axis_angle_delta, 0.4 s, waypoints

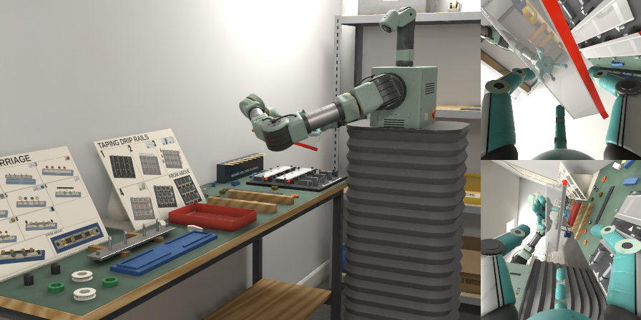R 500 -192 208, 6 100 -5, -23 -4 -97, 105, tips 0 -61 147, 52 30 147, -53 30 147. L 511 1 237, -3 -92 -40, 23 38 -90, 89, tips 0 56 147, 44 -27 147, -43 -27 147. Base. Camera -528 2274 505, 46 -87 -16, -88 -47 0

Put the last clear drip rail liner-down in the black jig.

right position: -0.6 5.0 2.9; rotation: 0.67 -0.56 0.49 21.3; gripper: 10.6; thumb: 0.0 0.0 0.0; index: 0.0 0.0 0.0; middle: 0.0 0.0 0.0
left position: -0.7 -5.9 4.0; rotation: -0.59 0.47 0.66 22.6; gripper: 7.5; thumb: 0.0 -0.5 0.0; index: -0.2 0.2 0.0; middle: 0.2 0.3 0.0
base: 0.0 0.0 0.0
